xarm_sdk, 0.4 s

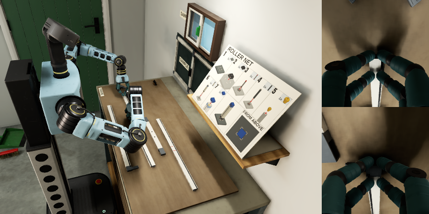R 391 61 33, 0 28 -96, -100 1 0, 3, tips 19 -9 132, 19 9 131, -19 9 131, -19 -10 131. L 392 317 33, 0 -29 -96, 100 -1 0, 2, tips 19 10 131, 19 -8 130, -19 -8 130, -19 9 131. Base. Camera 122 -1026 937, 30 74 -60, 94 -34 6
right.set_servo_cartesian([390.9, 60.7, 33.5, -179.9, 16.0, -90.5])
right.set_gripper_position(19)
right.move_thumb(19.3, -9.4, 131.5)
right.move_index(18.6, 9.3, 130.7)
right.move_middle(-18.6, 9.4, 131.1)
right.move_ring(-18.6, -9.6, 130.7)
left.set_servo_cartesian([392.0, 316.7, 33.3, 180.0, 16.7, 89.7])
left.set_gripper_position(13)
left.move_thumb(19.0, 9.7, 131.2)
left.move_index(18.6, -8.2, 130.4)
left.move_middle(-18.6, -8.2, 130.4)
left.move_ring(-18.6, 9.3, 131.1)
base.move(0.0, 0.0, 0.0)

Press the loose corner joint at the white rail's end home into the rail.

right.set_servo_cartesian([389.8, 60.3, 33.9, -179.9, 17.9, -90.5])
right.set_gripper_position(21)
right.move_thumb(16.3, -9.5, 130.4)
right.move_index(18.6, 9.6, 130.5)
right.move_middle(-18.6, 9.6, 130.6)
right.move_ring(-18.6, -9.9, 130.8)
left.set_servo_cartesian([391.8, 315.7, 32.6, 179.9, 18.2, 89.5])
left.set_gripper_position(43)
left.move_thumb(18.4, 9.7, 131.3)
left.move_index(18.6, -11.2, 132.3)
left.move_middle(-18.6, -12.0, 131.6)
left.move_ring(-18.6, 9.7, 131.6)
